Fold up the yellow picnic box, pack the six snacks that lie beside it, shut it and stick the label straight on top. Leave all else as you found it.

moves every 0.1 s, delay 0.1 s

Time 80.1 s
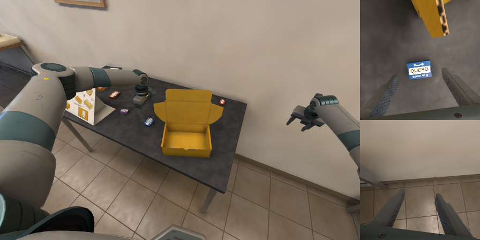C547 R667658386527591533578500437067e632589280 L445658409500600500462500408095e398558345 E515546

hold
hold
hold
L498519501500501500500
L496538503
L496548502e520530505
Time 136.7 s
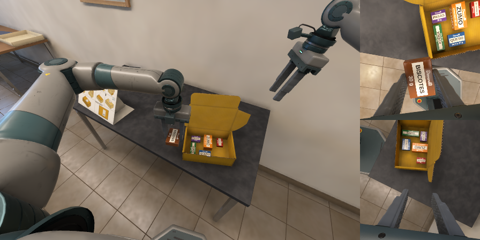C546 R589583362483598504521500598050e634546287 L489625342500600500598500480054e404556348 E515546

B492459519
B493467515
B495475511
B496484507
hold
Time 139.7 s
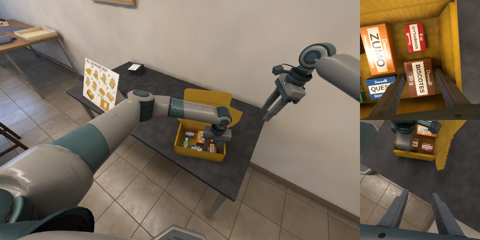C547 R590610361483598504521500598050e638560283 L540671354500600500598500480066e458583347 E515546

L494428500500502499500e489461512
L486422499500506499500e481455513
L469427499501515498497
L452437500501524498500
L436450500501531497500
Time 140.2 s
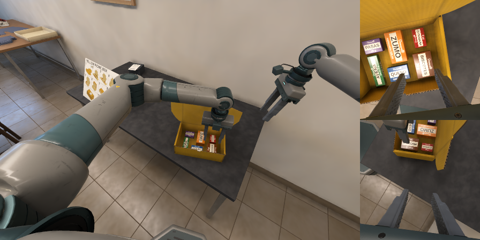C547 R590610361483598504521500598050e637560283 L533644355502600502595499467063e447567352 E515546

L425460501502536497496
L421466501502539497500
L419468503502541497500e412480489
L422469511502542497500e415479484
L424469521502542497495e419481479
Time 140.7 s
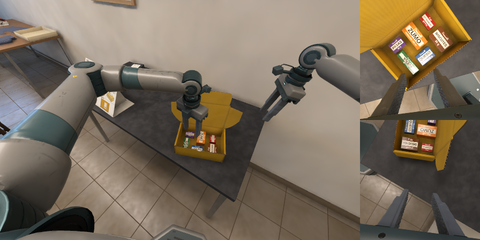C547 R590611361483598504521500598050e638560283 L505630356508600502566497425059e414558350 E515546

L430469533502542496500e430483478
L435469543502541496500
L440470550503540496500
L442469554503540496496
L443469555504540496500
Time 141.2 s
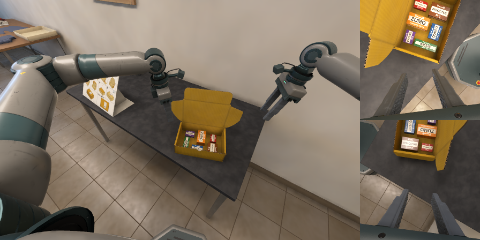C547 R591609361483598504521500598050e638559283 L479616373515599499516497401050e390551342 E515546

L446471552503538497500e482491490
L461479538503528498500e490492494
L478488521502517499500
hold
hold
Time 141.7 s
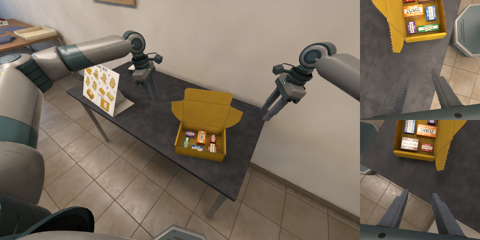C547 R591610361483598504521500598050e638560283 L465609387517598496480500402050e385549339 E515546

hold
hold
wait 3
R499498499
hold
hold
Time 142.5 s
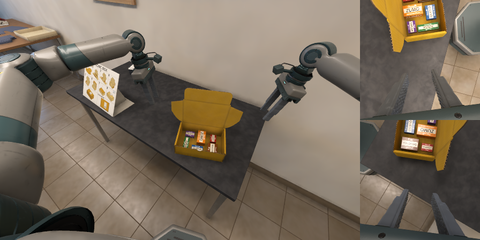C547 R590609361483598504521500598050e638559283 L465609387517598497479500402050e385549339 E515546

R489507514500500504496 L513510510497500490497
R478516530500500508493 L527521521494500480493
R467525542500500511500 L539532529492499473500
R462530544500500511496 L545537530492499473497
R459535535501500508500 L548539518495499480500
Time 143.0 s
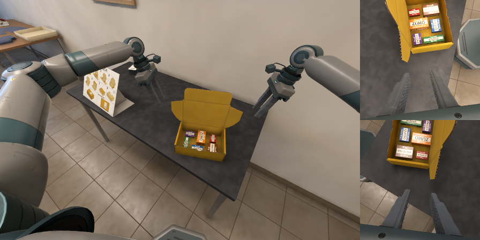C547 R582615372474596503520503598039e630564291 L475617395539592489479497402040e389558341 E515546

R459538522501500505495 L547537505498499488494
R469529510e480516513 L536526496
R482517503501500501465 L522514495501500497466
hold
hold
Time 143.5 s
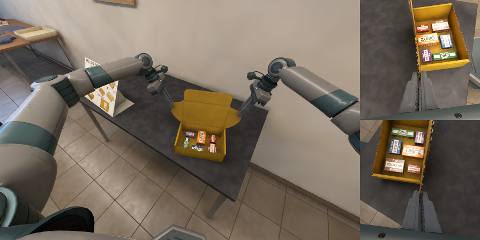C547 R572626378470595504520503598002e623570296 L487628396548587488479497402002e395567343 E515546

hold
R497502498500502500500 L503501497500497500500
R495502492501514500500 L502501491501486500500
R493501485503527500500 L501501483502472500500e469495485
R490501480503537500500 L502501477503463500500
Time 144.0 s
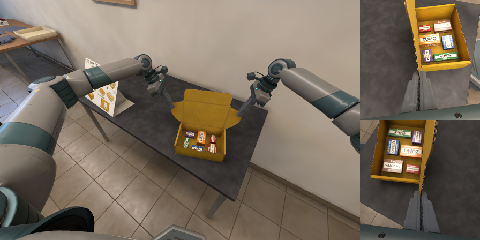C547 R571626377471595508532501595002e626571293 L487628395549587494491499400002e391567340 E515546

R488501479503540500500 L504501475503459499500
R486502481502541501500e509520485 L506501476502459499500
R485502483501541501500e498534490 L509501477501459498500e490511492
R484502485501542502500e490540496 L511502478500459498500e502529495
R483502487501542502500e486535501 L513502479500459498500e514544499
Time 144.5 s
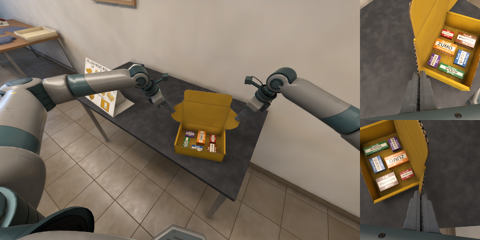C546 R567626370482595527578497563002e631579286 L488628386544586526546503411002e380567335 E515546

R481502488502545502500 L516502479501456497500e529559503
R477503489503550502500 L519503479502451497500e548568507
R475504489505554503500 L522504479504446495500e565566512
R474505491507555504500e460529521 L524505481505444494500e576552516
R476508489511549504500e460536515 L521508481509450492500e572541513
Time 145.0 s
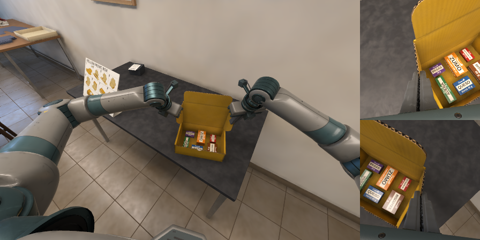C546 R559627366502592539600498500002e622589291 L495629379521582553592502460002e398590338 E515546

R481513484519535502500 L514513479517465490500e549540500
R486519478526520500500 L505519476525481490500e521548482
R491524473531507496500 L498525474531493491500e498550471
R494527472533501494500 L495527474533499493500
R496530473533498492500 L494530476534502494500
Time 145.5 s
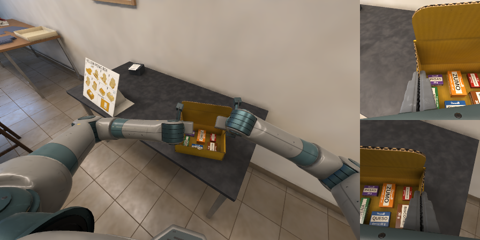C546 R553634359518573566595504470002e618606284 L497636370512557581599496489002e407608332 E515546

R497533475534497491500 L494532479534504495500
R498530478531496491500 L494530481532504497500e487533467
R498522483522497494500 L496521486523503498500
R499512489512498496514 L498511490513501499500
R500504493505498498500
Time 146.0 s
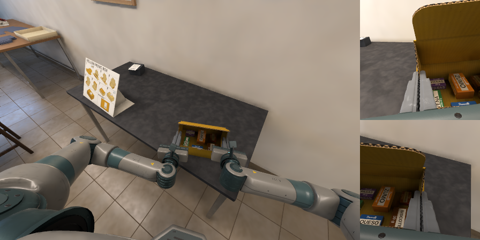C546 R552645352520542589597504476003e620619268 L495647365518522596598496483002e402620321 E515546

R500499489501499499515e505499496 L500502498
R499490477500499499500e505499496
R499486468e504501494
R502486469e506501491
R509486479497500500500e510496491 L500499499
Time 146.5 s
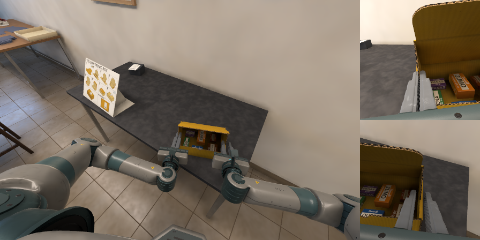C546 R552642344519541589597503478018e622620266 L495647364517521596598496483002e403621320 E515546

R519481495487499501500e515487496
R526474506478498502504e517479504
R524466512471496503500e512474516
R516460513469494503500e506466531
R509456511467492502509
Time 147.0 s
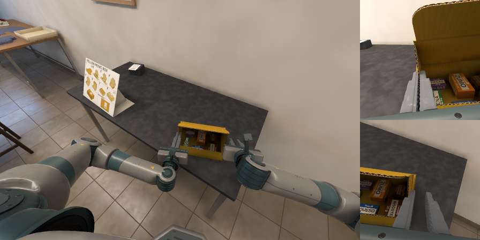C546 R560632345516564575598499480022e627612268 L495647364517521596598496483002e402621320 E515546

R502453508466485497500
R498451503464475492508
R491452499464465488500
R486456497466459486506
R473465500471454485500e486427546
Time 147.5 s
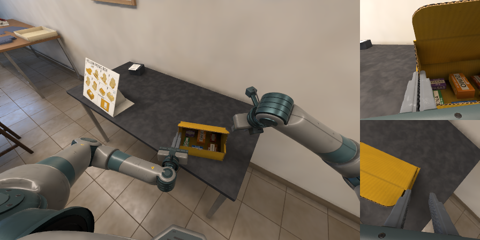C546 R560614348506591542598486517045e625589288 L495647364517521596599496483002e403621320 E515546

R459477506477450486505e480419545
R444489512482447487500e473417544
R435498516486445489506e457435544
R429502519488445490500e445455543
R426504520489444491500e435474541
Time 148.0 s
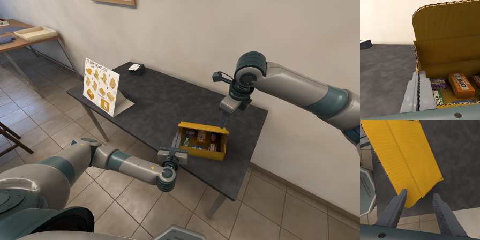C546 R539610352503598519558483580056e613561306 L495647364517521596598496483002e403621320 E515546

R439504516492454493500e442488532
R461503510495471496500e462496519
hold
R495500500500495500500
hold
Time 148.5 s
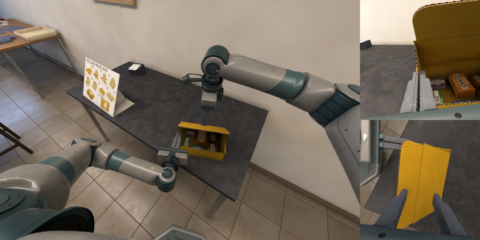C547 R524611357503599512521488597056e598557314 L496647364517521596598496483002e403621320 E515546

hold
R500502499
R502515500501500500500
R503529501503500500500
R502536497506500499500
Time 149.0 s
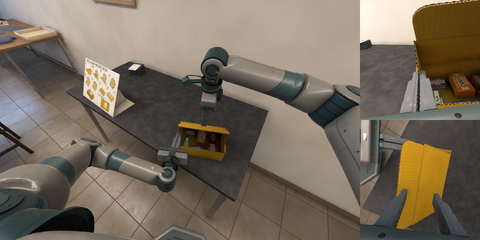C546 R524614357503599513520487597056e598560313 L496647364517521596598496483002e403621320 E515546

R500536492509500498500
R498534487511500498500
R499535487512500498500
R500532493512500498500
R501526499510500498500
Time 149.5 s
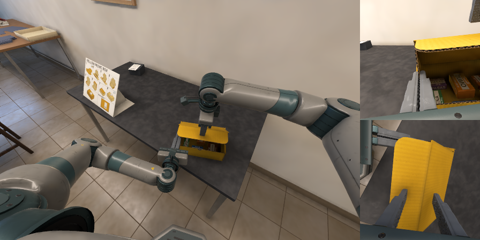C546 R523628355505596526520473594055e601568311 L495648364518520596598497483002e403621320 E515546

R501514498
R500504497 L500497500500500500514
R500500496500500500500 L500497501
L499498498500501501500
L496496486
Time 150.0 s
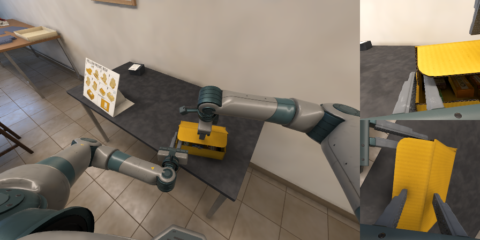C546 R523631354506595530519469593056e601570311 L495647364518520596598497483016e403621320 E515546

L492493472e496504494
L488493469
L484494478498501500500
L479497498490508500500
L475498516480517500500
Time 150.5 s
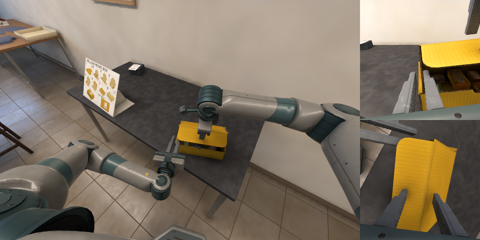C546 R523630354506595530519469593056e601570311 L491645357520524595598497480016e397620318 E515546

L474499528472523500494e419410511
L480500533469523501500
L488500534468521502500
L495500536469518503497
R501499499 L502499537471515505500
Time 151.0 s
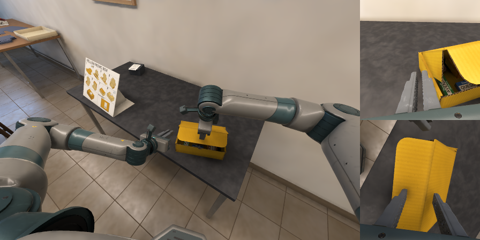C546 R524630354506595530519469593056e601570311 L484647369542557570589487456004e373587323 E515546

L507498538474513506500e508439528
L511498538476511506500e521444533
L515499538477511507495
L519501537478511508500
L524502536479511509500e552468538
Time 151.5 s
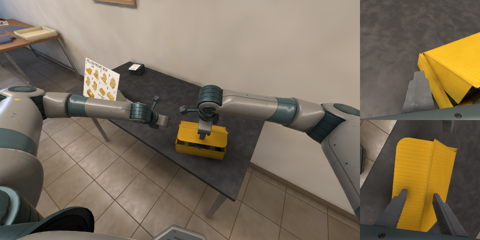C546 R524630354506595530519469593056e601570311 L487648385545580540583479448000e380566334 E515546

L529503535479511509500e559491535
L543507531480513509500e571508534
L557512525480516509500
L571517518482517508500
L578520512484516508500
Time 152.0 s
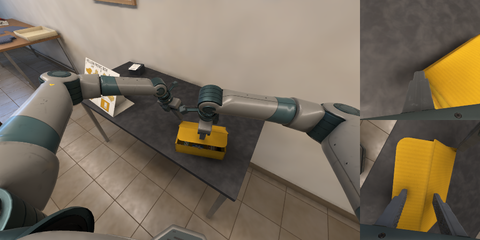C547 R524630354506595530519469593056e601570311 L504652398539592508575474439000e409566348 E515546

L581524500489512506500
L577527489e594523506
L557521486498503502500e565515501
L532513490500501501500e537509499
R500500499
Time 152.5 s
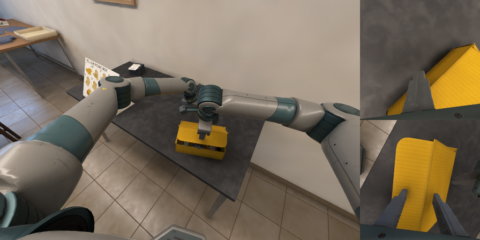C547 R523630354506595530520469593056e600570311 L530660396534594494570471434000e440573351 E515546

hold
L501500499
hold
L500499498
R500503500 L498499494
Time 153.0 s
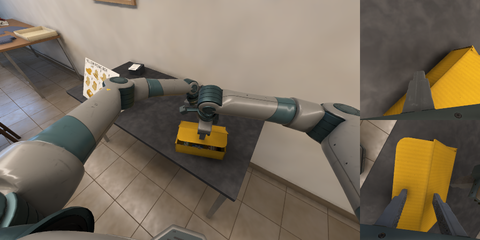C547 R523630354506595530519469593056e601570311 L531661396534594495570471434000e442573351 E515546

R500507501 L496499490
R499513503499500500500 L496499489
R499518506 L497499490
R500519510500500500500
R501517513502500500500
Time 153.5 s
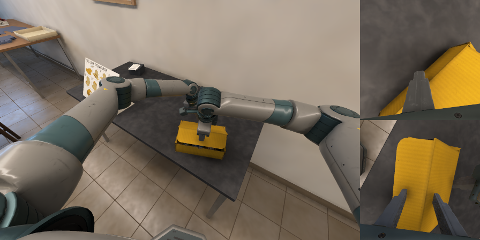C547 R523635355506596528519471594057e600573310 L530661394534594496570472434000e439573351 E515546

R502514514505500499500 L499500495
R502513513508500499500
R501517507511500498500
R500523500512500498500
R499527494513500497500
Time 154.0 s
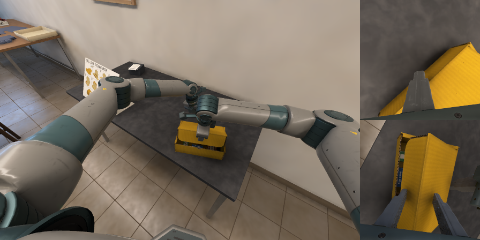C547 R523641358507593536519463591057e599577309 L530661393534594496570472434000e438573351 E515546

R499527491513500497500e499521494
R498522491510500498500e499517495
R498515492506500499514
R498511490502500500500
R498508489499500500500 L500499498
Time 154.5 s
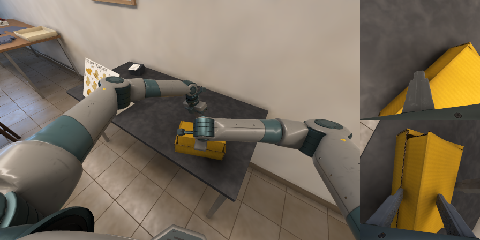C547 R523650355510587547518452586072e599583308 L530661393534594495570471434000e438573351 E515546

R498510486495500501500 L497495502
R497515485491500502500 L494488507
R497518487488500503500 L485472509
R498520489488500503500 L475457508500500500530
R499519492491500502500 L460448497e455469501
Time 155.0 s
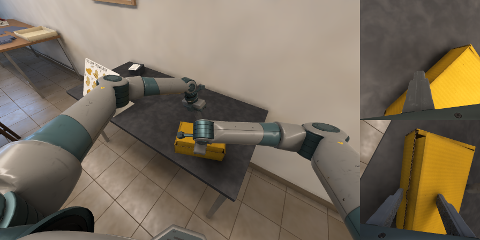C547 R522655351508592538519461590073e599586307 L526655395534594495570471434005e435570352 E515546

R499516494 L448449485e442469498
R499511496 L455462482e450477496
L471478486e469487496
hold
hold
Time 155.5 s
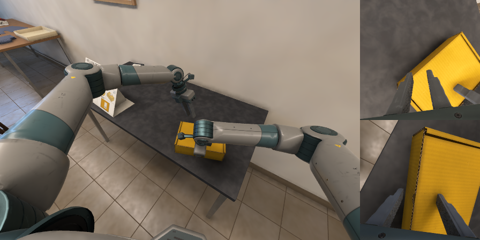C546 R522659350507594535519465592073e599588306 L512641392534594495570471434030e418560351 E515546

hold
hold
hold
hold
R506480507501500500500 L490493483498487504500
R512459514503501499500 L479486467497474508500
